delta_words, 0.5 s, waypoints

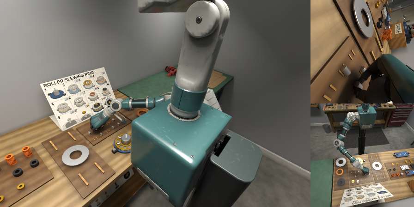R -288 734 726, -38 87 30, -64 -1 -77, 2, tips 15 34 124, 16 58 126, 7 44 69, -10 40 61, -21 40 55. Base. Camera 757, 6 57 82, 99 -11 0

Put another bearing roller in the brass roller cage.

R right 17 up 21 near 11 tipnear 1 cw 4 tipright 1 close 2t501504499i501496499m500500497r499502499l500501499
